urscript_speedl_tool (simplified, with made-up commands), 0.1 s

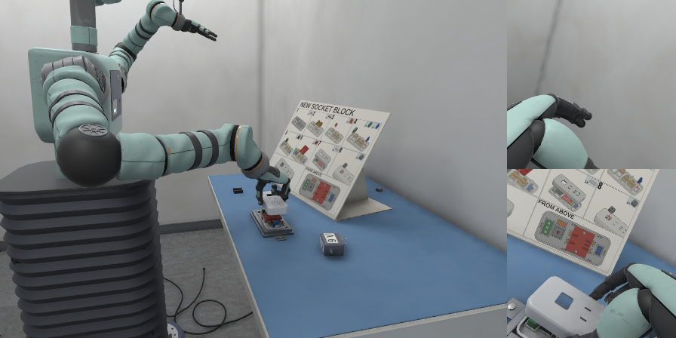R 45 308 795, -6 94 34, 98 0 20, 29, tips 13 11 105, 13 67 105, 6 38 53. L -160 -126 1421, 90 42 -14, -12 -7 -99, 81, tips 13 10 103, 18 -89 104, 3 -89 105. Base. Camera 373, 0 28 96, 100 1 0

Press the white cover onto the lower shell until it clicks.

right: speedl(in_tool([-0.003, 0.005, 0.027, 0.00, 0.00, 0.00]), a=5)
right: rq_move(212)
right: set_thumb([0.000, 0.000, 0.000])
right: set_index([0.000, 0.000, 0.000])
right: set_middle([0.000, 0.000, 0.000])
left: speedl(in_tool([0.000, 0.000, 0.000, 0.00, 0.00, 0.00]), a=5)
left: rq_move(0)
left: set_thumb([0.000, 0.000, 0.000])
left: set_index([0.000, 0.000, 0.000])
left: set_middle([0.000, 0.000, 0.000])
set_base([0.000, 0.000, 0.00])
